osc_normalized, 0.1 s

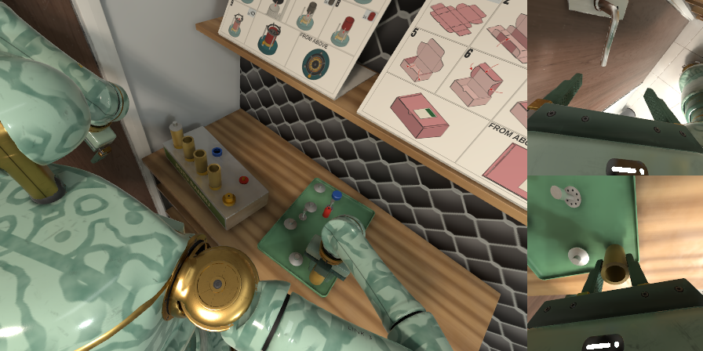R 294 -417 55, -1 0 -100, -29 -96 0, 38. L 310 251 283, 2 67 -74, -25 -71 -65, 110. Base. Camera -32 -308 772, 63 15 -76, 32 -94 8

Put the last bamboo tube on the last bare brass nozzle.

[0.021, 0.052, 0.086, 0.000, 0.001, -0.006, 0.49, 0.000, 0.000, 0.000, 0.000, 0.000, 0.000, -1.00, 0.000, 0.000, 0.000]
